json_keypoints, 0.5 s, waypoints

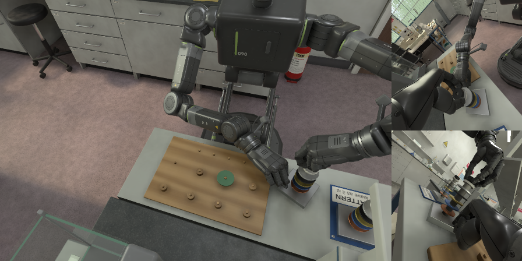R 547 169 822, 39 50 -77, 46 62 63, 0, tips 21 44 80, 17 51 125, 6 43 74, -10 40 66, -22 39 60. L 538 215 951, 0 0 -100, 5 100 0, 22, tips 19 -28 124, 24 -65 125, 5 -66 125, -10 -43 56, -22 -42 51. Base. Camera 925 40 1513, -58 -21 -78, -28 96 -5
{"right": {"points": [500.4, 108.3, 915.3, 542.1, 162.3, 816.1, 551.4, 174.7, 828.8], "thumb": [21.0, 44.2, 80.4], "index": [16.7, 50.6, 125.3], "middle": [6.1, 43.5, 74.0], "ring": [-10.3, 39.8, 66.0], "little": [-22.1, 39.0, 59.8]}, "left": {"points": [538.4, 216.0, 1071.0, 539.3, 236.6, 950.9, 537.3, 194.3, 951.1], "thumb": [18.5, -28.2, 124.1], "index": [24.3, -65.1, 125.4], "middle": [5.2, -66.1, 124.7], "ring": [-10.0, -43.2, 55.8], "little": [-21.9, -41.6, 50.7]}, "base": [0.0, 0.0, 0.000]}

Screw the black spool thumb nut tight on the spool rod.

{"right": {"points": [503.9, 110.1, 900.9, 544.1, 161.9, 800.0, 553.7, 174.5, 812.2], "thumb": [21.6, 44.0, 79.9], "index": [13.8, 50.6, 124.9], "middle": [6.1, 43.5, 73.9], "ring": [-10.3, 39.9, 65.8], "little": [-22.0, 39.0, 59.8]}, "left": {"points": [539.1, 215.7, 1070.8, 542.3, 228.8, 950.7, 535.7, 201.7, 950.9], "thumb": [12.4, -54.1, 115.2], "index": [22.3, -52.9, 121.7], "middle": [6.1, -55.1, 120.4], "ring": [-10.1, -43.5, 55.7], "little": [-21.1, -40.8, 51.4]}}
